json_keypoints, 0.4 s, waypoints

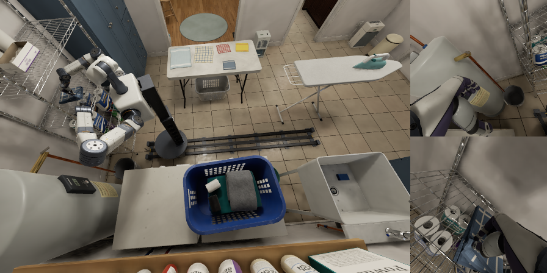R 600 -516 1028, 0 0 -100, 98 -20 0, 0, tips 15 37 125, 17 52 126, 6 45 63, -10 42 56, -22 41 51. L 363 133 1188, 1 0 -100, -100 0 -1, 80, tips 15 1 124, 21 -94 126, 4 -95 126, -12 -95 121, -27 -94 108. Base. Camera -202 845 2010, -14 -38 -92, -90 42 -4
{"right": {"points": [600.1, -516.5, 1147.7, 590.3, -514.4, 1027.7, 609.9, -518.5, 1027.7], "thumb": [15.3, 37.1, 125.0], "index": [16.5, 52.4, 125.9], "middle": [6.2, 44.9, 62.7], "ring": [-10.2, 42.3, 56.2], "little": [-21.8, 41.4, 51.1]}, "left": {"points": [362.0, 133.2, 1307.6, 312.6, 133.5, 1187.3, 412.8, 133.5, 1187.9], "thumb": [14.8, 0.6, 124.1], "index": [21.3, -94.4, 125.5], "middle": [3.6, -94.7, 125.7], "ring": [-12.2, -94.7, 121.3], "little": [-27.3, -93.7, 107.5]}, "base": [0.0, 0.0, 0.000]}

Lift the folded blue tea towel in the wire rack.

{"right": {"points": [598.3, -514.9, 1155.9, 588.4, -512.8, 1035.9, 608.0, -516.8, 1035.9], "thumb": [18.1, 68.6, 110.5], "index": [22.5, 21.8, 110.0], "middle": [6.2, 44.6, 63.2], "ring": [-10.6, 42.4, 56.1], "little": [-21.4, 41.3, 51.6]}, "left": {"points": [362.0, 132.8, 1307.7, 312.5, 133.1, 1187.4, 413.0, 133.1, 1188.0], "thumb": [14.9, 1.5, 124.2], "index": [21.3, -94.6, 125.5], "middle": [3.6, -95.1, 125.7], "ring": [-12.0, -95.0, 121.9], "little": [-27.7, -95.3, 106.9]}, "base": [-0.1, 0.0, 0.000]}
